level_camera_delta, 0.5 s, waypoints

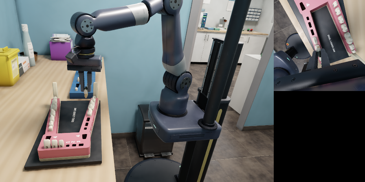R -164 295 631, 0 100 1, -100 0 -7, 13. Base. Camera 453, 3 42 91, 100 -8 0

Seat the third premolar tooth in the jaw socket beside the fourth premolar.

R518543446499501500487 B500500500
